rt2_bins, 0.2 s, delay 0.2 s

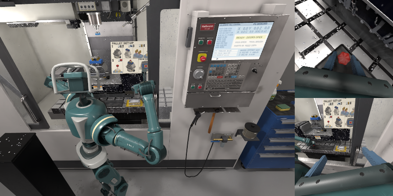R 334 -210 1453, 52 76 -40, 85 -50 17, 110. L 206 573 1006, 7 58 -81, 99 -13 -1, 43. Base. Camera -171 -826 1886, 55 63 -55, 74 -67 -3

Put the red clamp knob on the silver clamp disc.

0 128 128 128 128 128 128 0 128 128 128 128 128 128 248 128 128 128
